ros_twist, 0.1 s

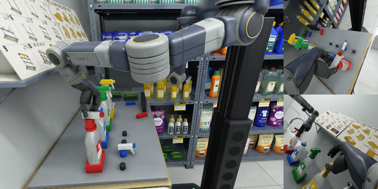R 454 -315 356, 48 42 -77, 58 50 64, 27, tips 15 26 125, 24 67 126, 7 68 125, -10 40 66, -21 39 59. L 564 136 283, 15 22 -96, 53 81 27, 14, tips 21 -28 125, 24 -61 126, 6 -54 124, -10 -42 56, -22 -42 51. Base. Camera 383 679 563, -5 -93 -36, -100 5 -1

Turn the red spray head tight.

right_twist: {linear: {x: 0.000, y: 0.000, z: 0.000}, angular: {x: 0.00, y: 0.00, z: 0.00}}
right_gripper: {position: 0.026}
right_thumb: {thumb_x: 0.000, thumb_y: 0.000, thumb_z: 0.000}
right_index: {index_x: 0.000, index_y: 0.000, index_z: 0.000}
right_middle: {middle_x: 0.000, middle_y: 0.000, middle_z: 0.000}
right_ring: {ring_x: 0.000, ring_y: 0.000, ring_z: 0.000}
right_little: {little_x: 0.000, little_y: 0.000, little_z: 0.000}
left_twist: {linear: {x: 0.005, y: 0.007, z: 0.012}, angular: {x: 0.03, y: -0.04, z: 0.70}}
left_gripper: {position: 0.000}
left_thumb: {thumb_x: 0.007, thumb_y: 0.078, thumb_z: 0.039}
left_index: {index_x: 0.008, index_y: -0.030, index_z: 0.010}
left_middle: {middle_x: 0.005, middle_y: -0.029, middle_z: 0.009}
left_ring: {ring_x: 0.000, ring_y: 0.000, ring_z: 0.000}
left_little: {little_x: 0.000, little_y: 0.000, little_z: 0.000}
cmd_vel: {linear: {x: 0.000, y: 0.000}, angular: {z: 0.00}}
